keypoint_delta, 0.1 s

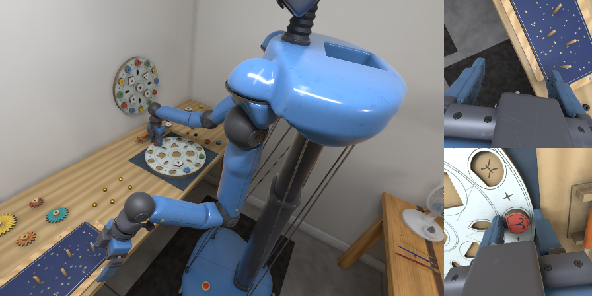R -266 847 1079, 0 100 0, -88 0 48, 46. L -243 693 313, -47 85 -24, -45 0 89, 94. Base. Camera 880, 9 61 79, 99 -15 0

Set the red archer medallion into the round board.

R500496500 L500500500 B500500500
